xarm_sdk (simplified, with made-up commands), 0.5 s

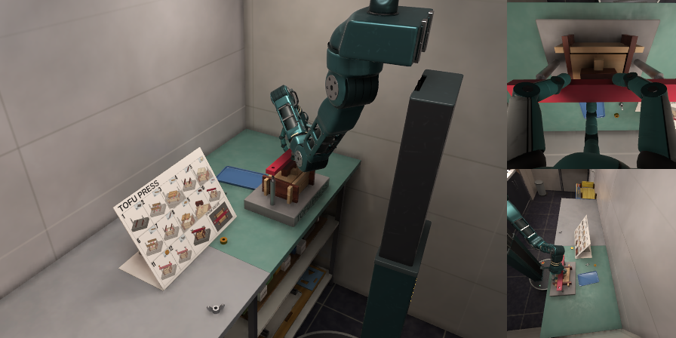R 360 -334 210, 5 1 -100, 56 82 4, 60, tips 0 -45 153, 39 23 152, -22 13 156. Base. Camera -171 987 1001, 40 -75 -53, -89 -47 -1
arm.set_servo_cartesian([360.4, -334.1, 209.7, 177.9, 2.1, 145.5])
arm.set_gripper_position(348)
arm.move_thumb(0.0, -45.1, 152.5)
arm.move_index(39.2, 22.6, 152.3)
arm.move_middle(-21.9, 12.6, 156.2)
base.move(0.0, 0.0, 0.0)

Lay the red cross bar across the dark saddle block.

arm.set_servo_cartesian([360.1, -339.8, 209.9, 177.9, 2.2, 145.5])
arm.set_gripper_position(263)
arm.move_thumb(0.0, -44.1, 151.9)
arm.move_index(37.1, 21.6, 152.1)
arm.move_middle(-6.8, 4.6, 150.3)
